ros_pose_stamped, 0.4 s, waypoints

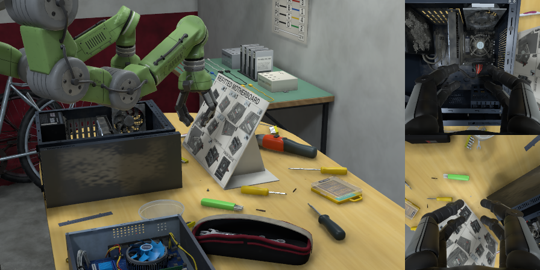R 545 -68 243, 2 -3 -100, -66 75 -3, 29, tips 19 -23 147, 18 23 147, -18 23 147, -18 -23 147. L 476 240 259, 6 23 -97, 95 -31 -1, 50, tips 18 33 147, 18 -33 147, -18 -33 146, -18 33 147. Base. Camera -318 -1373 759, 53 78 -34, 83 -56 -2
right_pose: {position: {x: 0.5454, y: -0.0676, z: 0.2434}, orientation: {x: -0.353, y: 0.935, z: -0.016, w: 0.006}}
right_gripper: {position: 0.0294}
right_thumb: {thumb_x: 0.0186, thumb_y: -0.0226, thumb_z: 0.1467}
right_index: {index_x: 0.0184, index_y: 0.0227, index_z: 0.1465}
right_middle: {middle_x: -0.0184, middle_y: 0.0233, middle_z: 0.1470}
right_ring: {ring_x: -0.0184, ring_y: -0.0228, ring_z: 0.1469}
left_pose: {position: {x: 0.4765, y: 0.2400, z: 0.2589}, orientation: {x: -0.806, y: -0.581, z: -0.092, w: 0.074}}
left_gripper: {position: 0.0504}
left_thumb: {thumb_x: 0.0181, thumb_y: 0.0332, thumb_z: 0.1468}
left_index: {index_x: 0.0184, index_y: -0.0332, index_z: 0.1467}
left_middle: {middle_x: -0.0184, middle_y: -0.0326, middle_z: 0.1464}
left_ring: {ring_x: -0.0184, ring_y: 0.0329, ring_z: 0.1468}
base: {forward: 0.0000, left: 0.0000, turn_left: 0.000}

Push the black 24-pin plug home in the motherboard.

finished: true
